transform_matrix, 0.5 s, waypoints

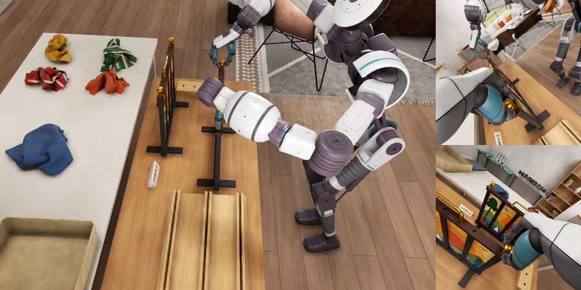R 623 -221 395, -1 1 -100, 100 -2 -1, 18, tips 21 39 153, 34 77 154, 9 76 154. L 690 217 396, 1 0 -100, 28 96 0, 18, tips 21 -39 153, 34 -78 154, 9 -76 154. Base. Camera 884 1495 1453, -11 -73 -67, -99 11 4
right matrix: 0.016 1.000 -0.013 0.623 1.000 -0.016 0.009 -0.221 0.008 -0.013 -1.000 0.395; gripper: 0.018; thumb: 0.021 0.039 0.153; index: 0.034 0.077 0.154; middle: 0.009 0.076 0.154
left matrix: -0.959 0.284 0.011 0.690 0.284 0.959 -0.001 0.217 -0.011 0.002 -1.000 0.396; gripper: 0.018; thumb: 0.021 -0.039 0.153; index: 0.034 -0.078 0.154; middle: 0.009 -0.076 0.154
base: 0.000 0.000 0.000

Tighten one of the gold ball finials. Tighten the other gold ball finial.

right matrix: 0.811 0.585 0.001 0.623 0.585 -0.811 0.003 -0.219 0.003 -0.002 -1.000 0.395; gripper: 0.003; thumb: 0.024 0.059 0.147; index: 0.032 0.067 0.151; middle: 0.009 0.067 0.151
left matrix: -0.366 0.931 0.001 0.690 0.931 0.366 0.005 0.215 0.004 0.003 -1.000 0.396; gripper: 0.003; thumb: 0.024 -0.058 0.147; index: 0.032 -0.067 0.151; middle: 0.009 -0.068 0.151
